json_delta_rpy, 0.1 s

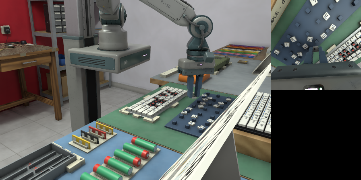R 537 -223 51, 1 0 -100, -75 -66 -1, 16. Base. Camera 712 -971 324, -45 83 -33, 88 48 1

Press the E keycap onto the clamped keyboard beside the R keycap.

{"arm": {"position": {"x": -20.8, "y": 11.2, "z": -1.7}, "rotation": {"roll": -0.1, "pitch": -0.1, "yaw": 10.0}, "grip": 0.13}}
